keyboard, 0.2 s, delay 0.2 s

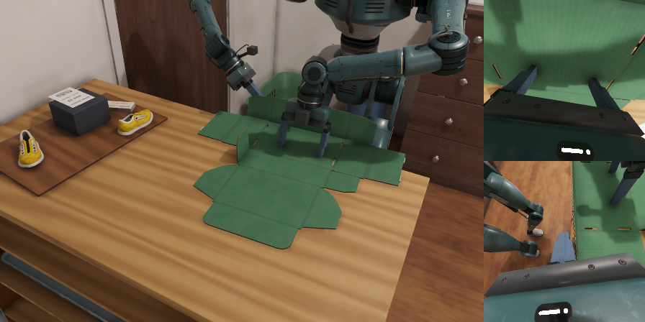R 67 604 1127, 65 69 -32, -25 -20 -95, 0. L 167 636 931, -9 98 -15, 87 0 -50, 101. Base. Camera 653, 1 59 80, 100 -1 0

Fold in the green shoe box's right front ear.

R> a1 r6 s29
